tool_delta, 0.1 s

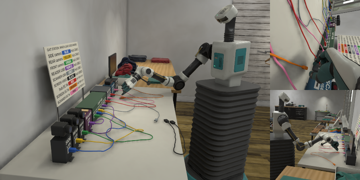R -74 479 1528, -65 75 14, -20 1 -98, 10, tips 15 29 125, 15 65 126, 6 43 74, -10 40 66, -22 39 59. Base. Camera 1325, 1 28 96, 100 -2 0

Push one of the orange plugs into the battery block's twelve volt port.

R493499494486499486499t500500500i500500500m500500500r500500500l500500500 B500500500
